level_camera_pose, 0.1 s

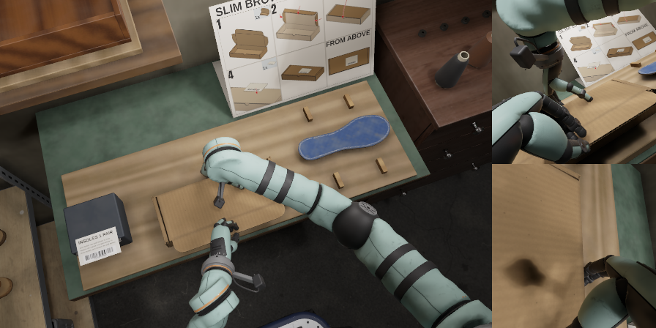R -51 943 334, 43 90 -4, -79 40 47, 79, tips 12 -6 103, 18 85 105, 3 85 105. L -27 914 201, 30 88 37, 33 27 -91, 3, tips 12 -31 105, 18 -47 105, 3 -47 105. Base. Camera 993, 0 93 37, 100 0 0
R487736333543590496421540547079t500500500i500500500m500500500 L493729300530588537533527409003t500500500i500500500m500500500 B500500500

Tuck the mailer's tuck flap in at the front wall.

R488736333544590497420540545074t500505501m500499500 L493732300530586541533531411003t500500499
